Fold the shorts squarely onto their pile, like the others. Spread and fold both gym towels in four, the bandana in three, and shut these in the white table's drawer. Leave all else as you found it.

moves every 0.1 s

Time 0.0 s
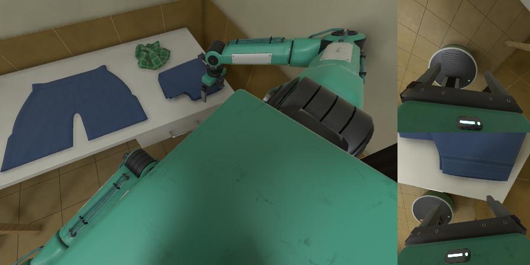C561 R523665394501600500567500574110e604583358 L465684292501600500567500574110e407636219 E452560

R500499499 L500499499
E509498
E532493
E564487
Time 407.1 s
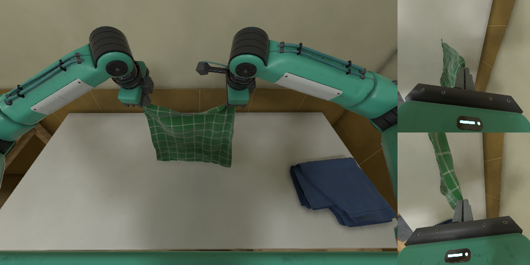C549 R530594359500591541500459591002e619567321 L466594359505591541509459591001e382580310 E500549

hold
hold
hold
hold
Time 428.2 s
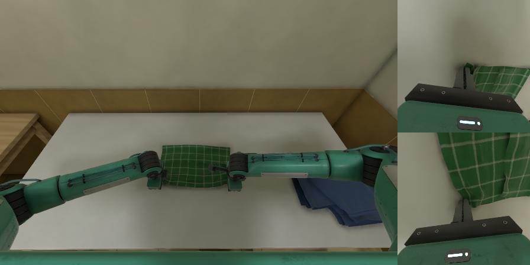C549 R541690336500599515499485599001e625602307 L464690337500599516502484599004e382620287 E500549

R500499499500500500497
L500500499
hold
hold
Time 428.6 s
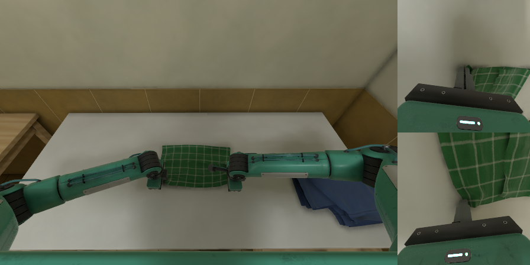C549 R541690336501599515499485599000e625602306 L464690337500599516502484599002e382620286 E500549

hold
R500493498498500500500
R500488498496500500500
R500490498494500500500
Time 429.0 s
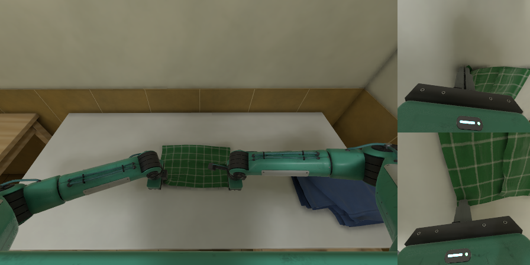C549 R541688335501599512499488599000e625601307 L464690337500599516502484599002e382620286 E500549

R500495496493500501500
R500497496492500501500
R500497497493500500500
R500498498496500500500
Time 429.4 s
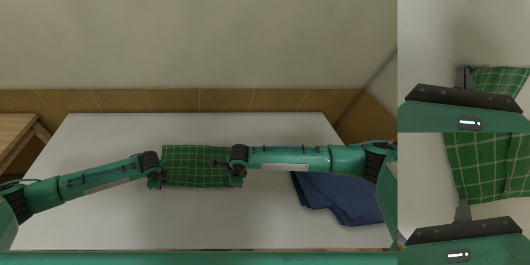C549 R541686334500600501500499600000e625600308 L464690337500599516502484599002e382620286 E500549

hold
hold
hold
R500500499500500500537 L500500499500500500497
hold
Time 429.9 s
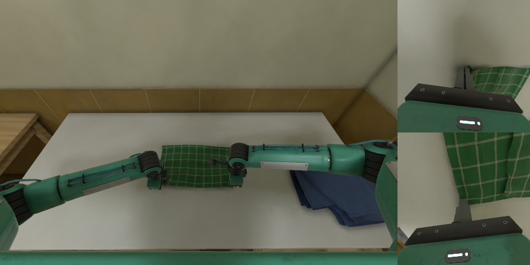C549 R541686334500600500500500600006e625600308 L464690337500599516502484599001e382620286 E500549

hold
L500500499500500500504
hold
hold
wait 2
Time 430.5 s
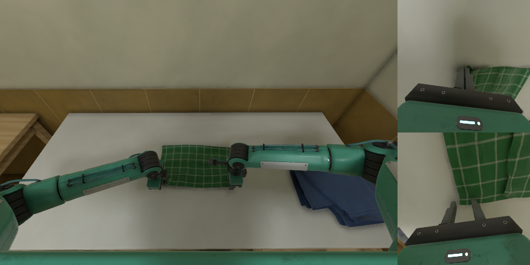C549 R541686334500600500500500600037e625600308 L464690337500599516502484599001e382620286 E500549

R499502501500500500494
R498504502
R498506502500500500494
R499507501
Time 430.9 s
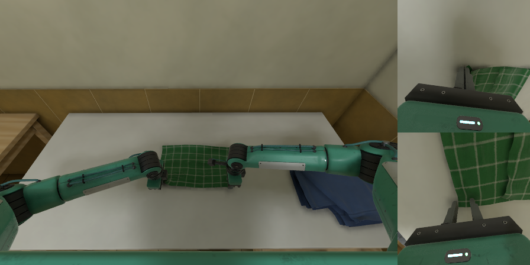C549 R540688335500600500500500600030e624601308 L464690337500599516502484599001e382620286 E500549

R499507500
R500506500
hold
hold
hold
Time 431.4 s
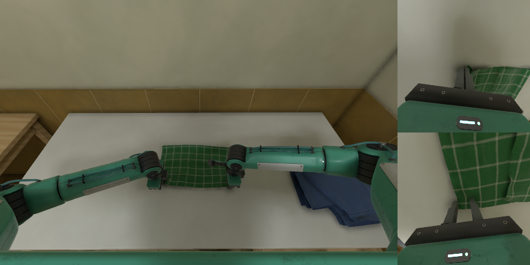C549 R540690335500600500500500600030e623602308 L464690337500599516502484599001e382620286 E500549

R500501500500500500497
R500501501
R500501501
R500501501500500500497
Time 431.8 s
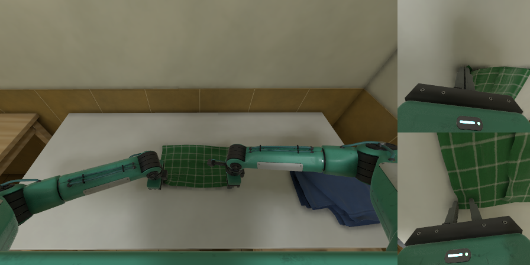C549 R540690336500600500500500600024e623602308 L464690337500599516502484599001e382620286 E500549

R501501502
R501501501500500500497
R500501501
R500501501500500500497
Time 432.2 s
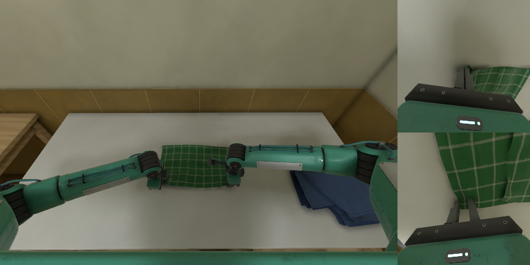C549 R540690337500600500500500600018e622602309 L464690337500599516502484599001e382620286 E500549

R501501502
R501501502500500500497
hold
R500501501500500500497
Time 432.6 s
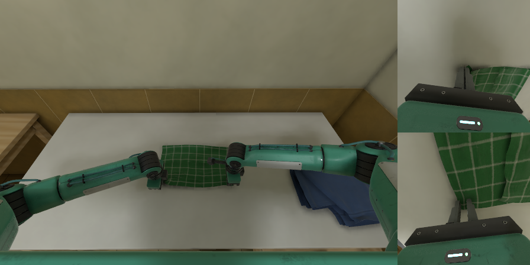C549 R540690338500600500499500600013e622602309 L464690337500599516502484599001e382620286 E500549

hold
R501501500500500500497
hold
R501501499500500500497
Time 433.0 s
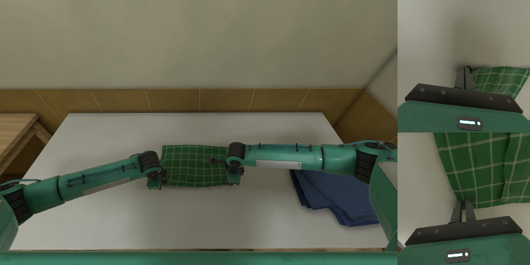C549 R540690338500600500499500600003e622602309 L464690337500599516502484599001e382620286 E500549

hold
R501501499500500500497
R501501500
hold
R501500500
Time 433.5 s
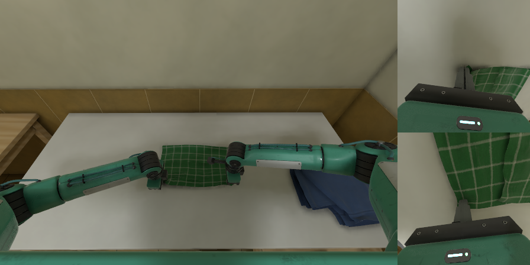C549 R540690338500600500499500600000e622602309 L464690337500599516502484599001e382620286 E500549

hold
R500500500
R500500500
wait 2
R500499496
R500498493
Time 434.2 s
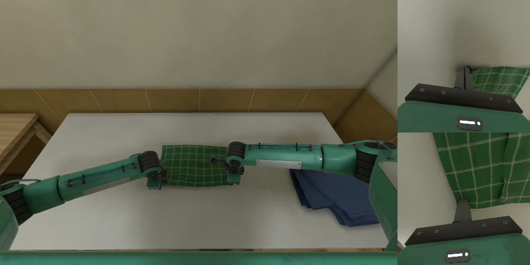C549 R540690338500600500499500600000e622602309 L464690337500599516502484599001e382620286 E500549

R501496494
R501494497
R500492499
R500492499
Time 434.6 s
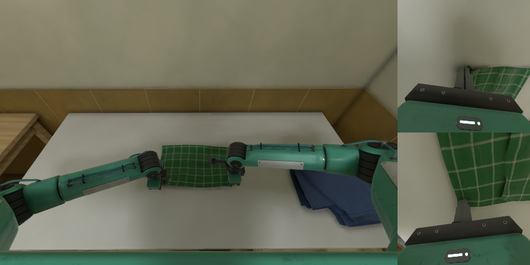C549 R540688337500600500499500600000e623601308 L464690337500599516502484599001e382620286 E500549

R500494499
hold
hold
hold
R500500499500500500540
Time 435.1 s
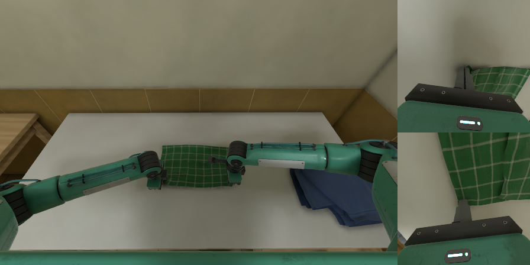C549 R540687337500600500499500600000e623600309 L464690337500599516502484599001e382620286 E500549

R500499499500500500540
R500499499500500500540
R500499499500500500537
hold
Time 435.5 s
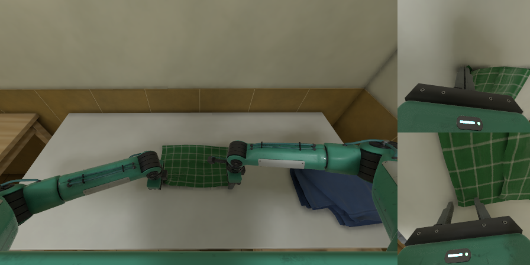C549 R540687337500600500499500600060e623600309 L464690337500599516502484599001e382620286 E500549

hold
hold
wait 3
R500502498501500500494
R500504497502500500500
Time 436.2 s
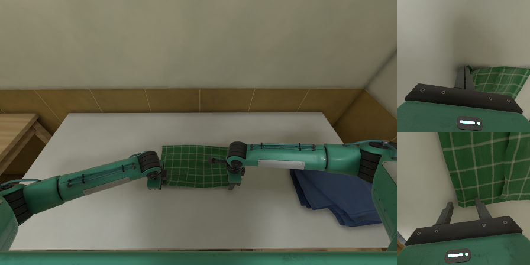C549 R540687336500600500499500600054e623601308 L464690337500599516502484599001e382620286 E500549

R500505497502500500496e499501500
R500505498e499500501
R500506498501500500500
R500505499
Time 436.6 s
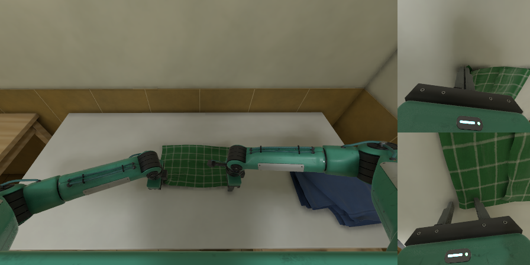C549 R540690336500600502499498600050e623601308 L464690337500599516502484599001e382620286 E500549

R500503499
hold
hold
R500501501500501500497
R500501502
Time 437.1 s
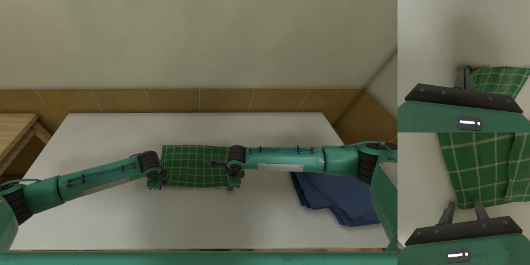C549 R540690336500600502500498600047e623602309 L464690337500599516502484599001e382620286 E500549

R500501502501500500497
R500501503
R501501503501500501497
R501501504
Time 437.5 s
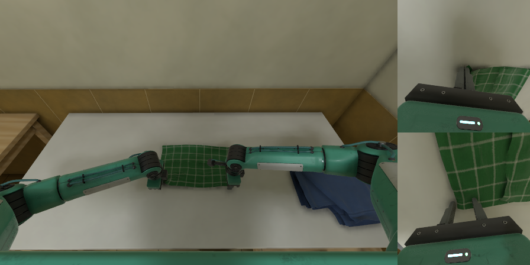C549 R540690337499600503500497600042e623602309 L464690337500599516502484599001e382620287 E500549

R501501504501500500497
R501501505502500500500
R500501505502500500497
R500501505502500500500
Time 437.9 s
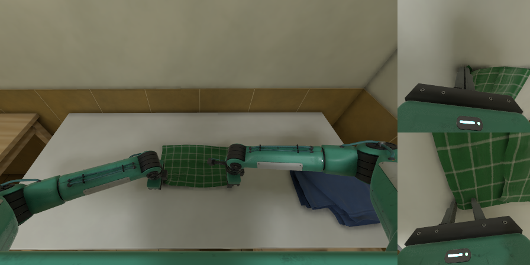C549 R540690339500600503500497600037e622602309 L464690337500599516502484599001e382620287 E500549

R500501505502500500497
R501501505
R501501505503500500497
R501501505
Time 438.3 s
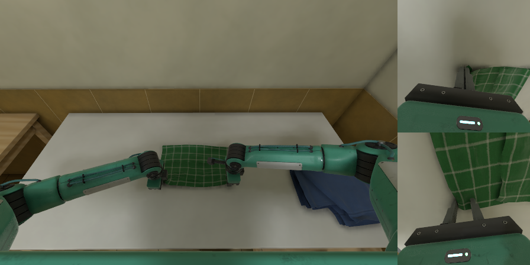C549 R540690340500600505499495600032e622601309 L464690337500599516502484599001e382620287 E500549

R501501504502500500497
hold
R500501502501500500497
hold
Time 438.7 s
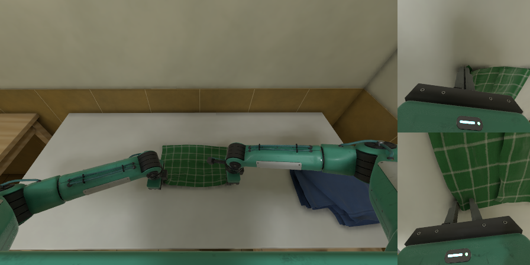C549 R540690340500600505499495600027e622601309 L464690337500599516502484599001e382620287 E500549

R500501501501500501497
hold
R501501501502500500496
hold
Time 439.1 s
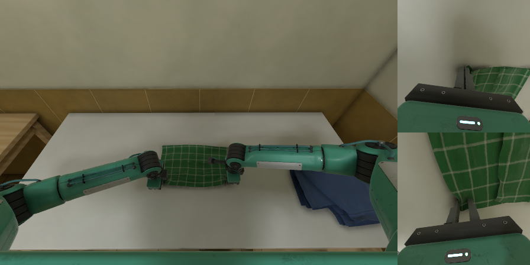C549 R540690340500600506499494600021e622601309 L464690337500599516502484599001e382620287 E500549

R501500501502501500496
R501500502
R501500501502500500496
hold
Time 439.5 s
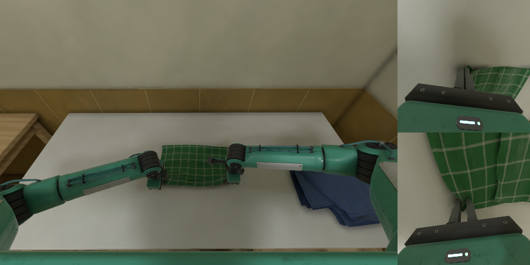C549 R540690341500600508500492600014e622601309 L464690337500599516502484599001e382620286 E500549

R500500500501500500496
R500500500500500500500
R500500499500500500497
hold
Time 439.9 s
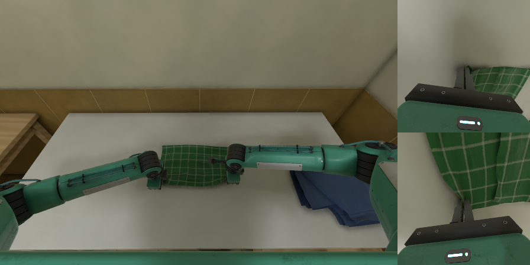C549 R540690341500600508500492600004e622602309 L464690337500599516502484599001e382620286 E500549

R500500499500500500497
L500499499500500500506
R500498499 L500495499
R500495499 L500491499499500500500
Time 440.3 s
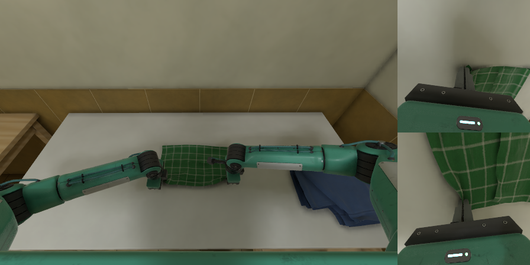C549 R540690341500600508500492600002e622601309 L464689336500599515502485599002e381619286 E500549

R501492501 L501488499
R501490502500500500506 L501487500499500500500
R500490503 L500487502498500500500
R499492503 L500487503
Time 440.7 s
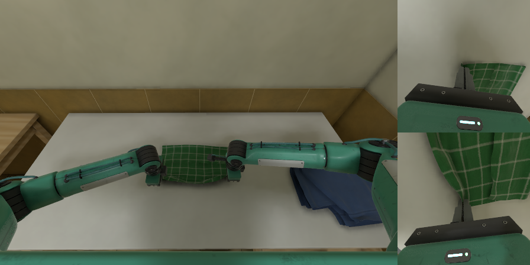C549 R540686342500600508500492600002e623600309 L464684337500599513502487599002e381618288 E500549

R500492503 L500488504498500500500
R500492504499500500500 L500488505
R500493505 L500488505499499500500
R500493505499500500500 L500489505498500500500
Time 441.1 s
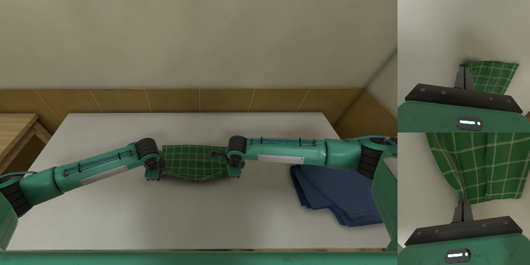C549 R540683344500600507500493600002e623598310 L464679340500599511501489599002e381616289 E500549

R500495503 L501493504
hold
hold
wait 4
R501498500 L499498500
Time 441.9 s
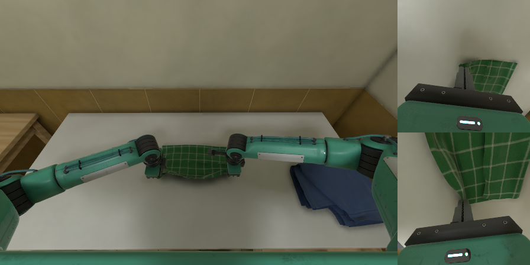C549 R540682345500600506500494600002e623598310 L464678341501600510502490600002e382616291 E500549

R501497501499500500500 L499496502
R501495503 L499494504499499500500
R501494504498500500500 L499493506498499500500e503494508
R501493506497500500500 L499491509497500500500
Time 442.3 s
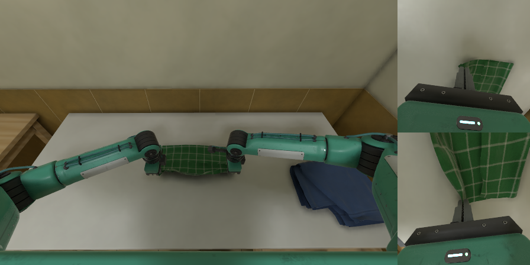C549 R541681347500600503500497600002e623597311 L463675343500600507501493600002e382614292 E500549

R501492508497500500500 L499489511496500500500
R502492509497500500500 L499490513496500500500
R502493509497500500500 L500491514496500500500
R501494509496500500500e494494507 L500492515496500500500
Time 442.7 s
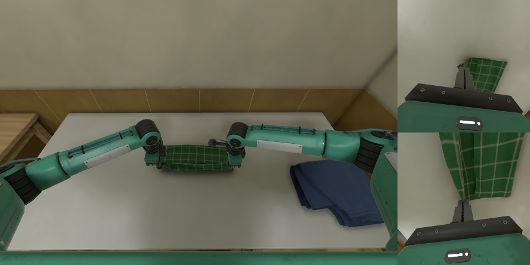C549 R541678351500600498500502600002e621595312 L463671349501600501501499600002e385612296 E500549

R500495510496500500500 L500494515496500500500
R499495510496500500500 L500495516495500500500
R500496510496500500500 L500495516495500500500
R501498510495500500500 L500497516495500501500
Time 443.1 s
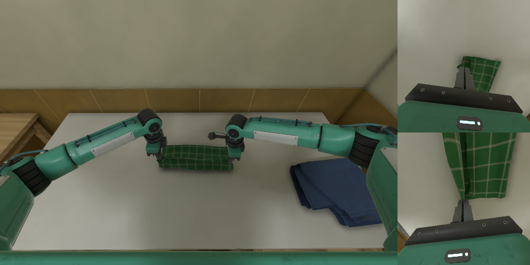C549 R541676356500600492500508600002e618593315 L463669357500600494501506600002e389611301 E500549

R500499510495500500500 L500499516495500501500
R500501510496500500500 L500502515496500500500
R500502510496500500500 L500504515496500500500
R500504510495500500500 L500507514495500500500
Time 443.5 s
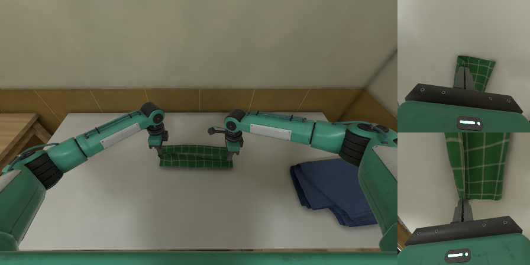C549 R541677361500599484500516599002e614594317 L463671364500599486502514599002e395610306 E500549

R500505511495500500500 L500509514495500500500
R500505510495500500500 L500510514496500500500
R500505509496500500500 L500510513496500500500
R500506508496500500500 L500510512496500500500e519497512
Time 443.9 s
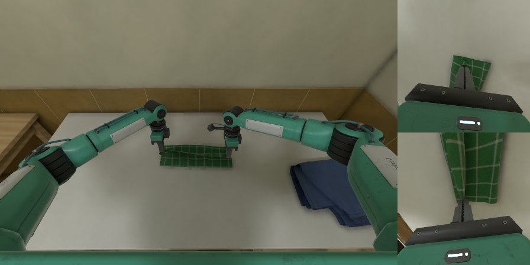C549 R541680365500597477500523597002e608596319 L463676370500598479501521598002e402611310 E500549

R500506508495500500500 L500510512497500500500
R500506508495500500500 L500511512497500500500
R500507507495500500500 L501512511496500500500
R500508507495500500500 L500511510497500500500
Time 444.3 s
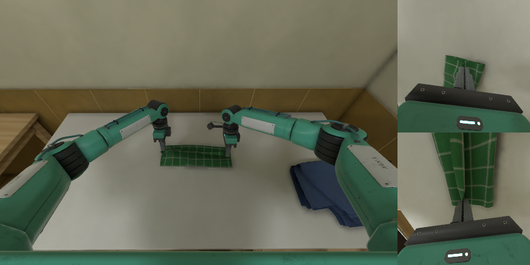C549 R541683369500595469500531595002e601598321 L463682376500596473501527596002e410610314 E500549

R500508507496500500500 L500511509498500501500
R500507504496500500500 L500510508498500501500
R500506503497500500500 L500507506
R500504502 L500504503
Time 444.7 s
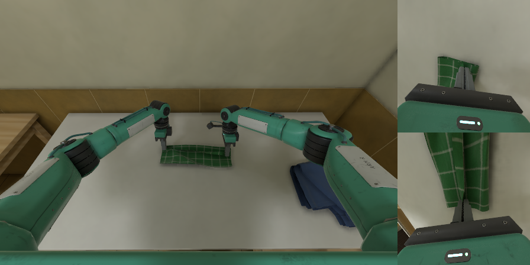C549 R541687371499593464500536593002e594600322 L463686379499596471501529596002e417610316 E500549

R500501501499500500500 L500502501
hold
hold
hold
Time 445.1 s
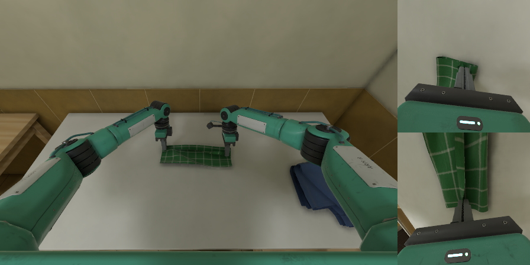C549 R541687372499593463500537593002e593601322 L463686380499596471501529596002e418611317 E500549

R500499502 L500499500
R500499506 L500499501
R500499508 L500499502
R500499507 L500499502
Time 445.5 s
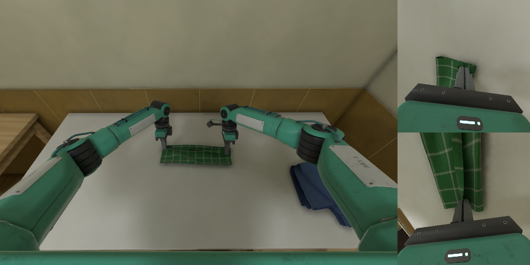C549 R541687375499593463500537593002e590601323 L463686381499596471501529596002e419610317 E500549

hold
R500498500
hold
L500499499
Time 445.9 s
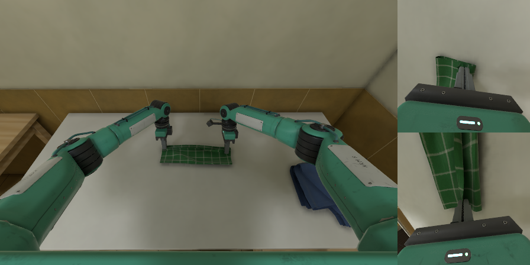C549 R541687376499593463500537593002e589601323 L463686381499596471501529596002e419610317 E500549

R500499499500500500540 L500499500500500500540
R500498503501500500540 L500497502501500499540
R500496507502500500536 L500496503502500499536
R500495507503500500500 L500495504502500500500
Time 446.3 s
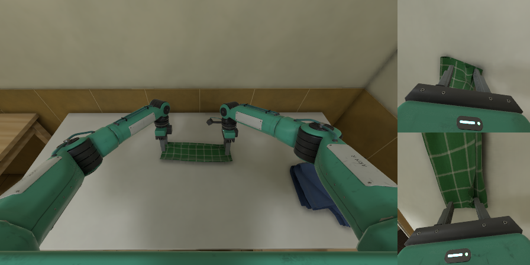C549 R541686378499594465500535594050e588600324 L463686383500596473501527596050e419610317 E500549

R500496506504500500500 L500496504503500500500
R501497505504500500500 L500496503503500500500
R501497505504500500500e497496503 L500496502502500500500
R500497504504500500500 L500496503503500500500
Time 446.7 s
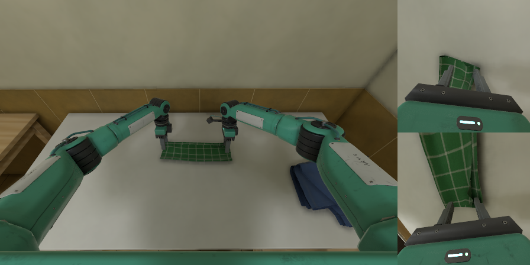C549 R541685381499595470500530595050e589599324 L463684385500597476501524597050e419609318 E500549

R500497503503500500500 L500497502
L500498501
R501498500 L500498500501500500500
hold
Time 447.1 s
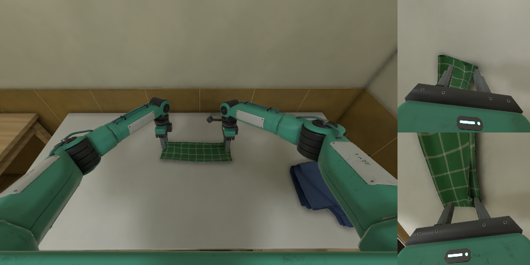C549 R541685382499596472500528596050e590598324 L463684385500598478501522598050e418609317 E500549

hold
hold
hold
R499492500504500500500 L501493499502500500500
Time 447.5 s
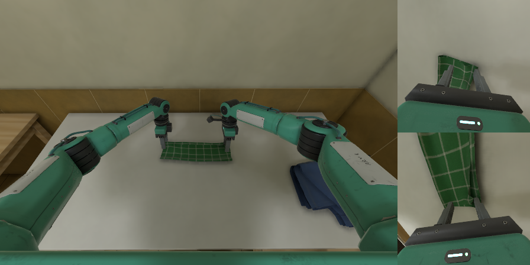C549 R541685382499596472500528596051e590598324 L463684385500598478501522598050e418609317 E500549

R498486501507500500500 L502488499505499500500
R498485501508500500500 L503487498506499500500
R497488500507500499500 L503489497505499500500
R496490498507500500500 L504490497505499500500
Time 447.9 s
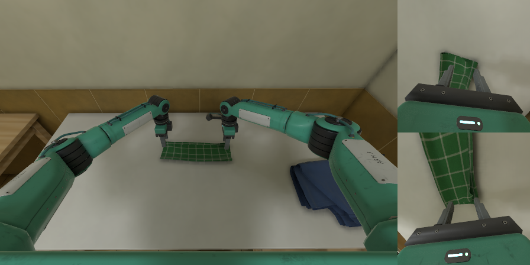C549 R540679383500599484500516599051e596595324 L464679385500599487500513599050e413609316 E500549

R496491496508500500500 L505492495506499500500
R496492493508500500500 L507493492506500500500e491499497
R495494491507500500500 L507494491505500500500
R496497493 L504496493503500500500
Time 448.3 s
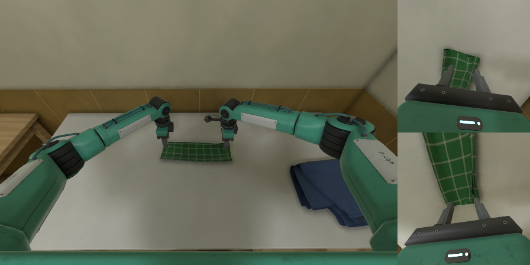C549 R538676380500600495500505600051e603593323 L467676382500600495499505600050e407609314 E500549

hold
hold
hold
R502503505 L502503505
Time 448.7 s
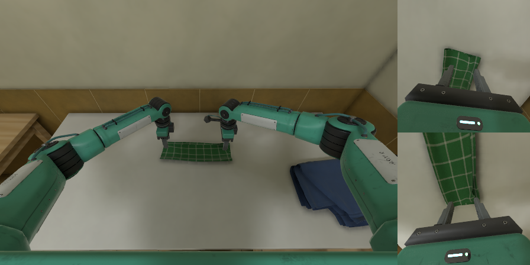C549 R538677380500600495500505600051e603593322 L467677382500600495500505600050e407609313 E500549

R503507511500501500500 L504507510500501500500
R502510512 L504510511
R502511510500501500500e487504503 L503511510500501500500
R501510507e487504503 L502511507
